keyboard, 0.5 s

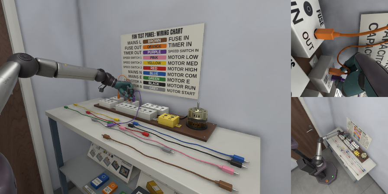R -83 236 871, 61 67 -42, 60 -5 80, 0, tips 12 38 123, 16 59 126, 7 45 62, -10 43 56, -22 41 51. Base. Camera 302, 0 25 97, 100 0 0

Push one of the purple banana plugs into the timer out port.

> a3 r26 w4 z8 thumb -4 -34 14 index -6 34 15 middle -1 -1 11 ring 0 -2 8 little 0 -2 5
